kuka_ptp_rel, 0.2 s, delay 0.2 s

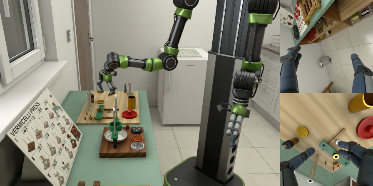R joints 22 9 92 -35 -81 -120, 496 -459 113, -1 -1 -100, -13 99 -1, 56, tips 0 -37 135, 12 36 135, -12 36 136. L joints 20 -10 120 0 -104 0, 473 364 168, 67 24 -70, -66 -24 -71, 126, tips 0 75 145, 12 -74 147, -12 -74 147. Torso joints 728. Base. Camera 1292 731 683, -62 -69 -37, -74 67 1

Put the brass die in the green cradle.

R: PTP_REL {A1 3.47, A2 2.25, A3 -7.11, A4 -0.47, A5 4.84, A6 1.49}
